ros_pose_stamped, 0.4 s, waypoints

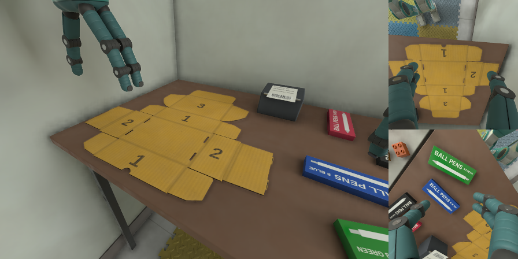R 406 -207 923, -1 0 -100, -51 86 0, 82, tips 0 -54 145, 12 46 146, -12 46 146. L 443 243 970, -1 0 -100, 29 96 0, 126, tips 0 75 145, 12 -74 147, -12 -74 147. Base. Head 13 34. Camera 194 20 1049, 81 19 -56, 23 -97 0
right_pose: {position: {x: 0.4064, y: -0.2074, z: 0.9227}, orientation: {x: 0.263, y: -0.965, z: 0.001, w: 0.005}}
right_gripper: {position: 0.0821}
right_thumb: {thumb_x: 0.0000, thumb_y: -0.0536, thumb_z: 0.1455}
right_index: {index_x: 0.0115, index_y: 0.0456, index_z: 0.1465}
right_middle: {middle_x: -0.0115, middle_y: 0.0456, middle_z: 0.1465}
left_pose: {position: {x: 0.4428, y: 0.2427, z: 0.9699}, orientation: {x: -0.148, y: -0.989, z: -0.001, w: 0.003}}
left_gripper: {position: 0.1261}
left_thumb: {thumb_x: 0.0000, thumb_y: 0.0751, thumb_z: 0.1455}
left_index: {index_x: 0.0115, index_y: -0.0740, index_z: 0.1466}
left_middle: {middle_x: -0.0115, middle_y: -0.0740, middle_z: 0.1466}
base: {forward: 0.0000, left: 0.0000, turn_left: 0.000}
head: {pan: 0.228, tilt: 0.592}

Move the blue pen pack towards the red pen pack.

right_pose: {position: {x: 0.4317, y: -0.2131, z: 0.9046}, orientation: {x: 0.412, y: -0.911, z: 0.002, w: 0.002}}
right_gripper: {position: 0.0601}
right_thumb: {thumb_x: 0.0000, thumb_y: -0.0366, thumb_z: 0.1455}
right_index: {index_x: 0.0115, index_y: 0.0312, index_z: 0.1455}
right_middle: {middle_x: -0.0115, middle_y: 0.0312, middle_z: 0.1455}
left_pose: {position: {x: 0.4428, y: 0.2428, z: 0.9698}, orientation: {x: -0.148, y: -0.989, z: -0.001, w: 0.003}}
base: {forward: -0.0002, left: 0.0000, turn_left: 0.000}
